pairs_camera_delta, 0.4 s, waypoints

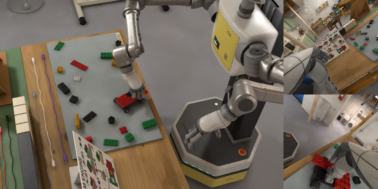R -25 9 1921, -4 66 75, 60 62 -51, 9, tips 17 31 121, 19 63 122, 7 49 69, -11 47 61. L 226 157 1450, -4 65 76, 96 -20 21, 104, tips 9 10 133, 25 -112 135, 6 -113 135, -11 -113 131. Base. Camera 1518, 4 -65 -76

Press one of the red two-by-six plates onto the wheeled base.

R: position x=+0 y=-2 z=+0 rotation rx=+0.6 ry=-0.2 rz=-0.8 grip=-9 thumb thumb_x=+1 thumb_y=+9 thumb_z=-1 index index_x=+1 index_y=-7 index_z=-1 middle middle_x=+0 middle_y=+0 middle_z=+0 | L: position x=-1 y=+0 z=+0 rotation rx=-0.3 ry=+0.6 rz=+0.0 | base forward=+0 left=+0 turn_left=+0.0
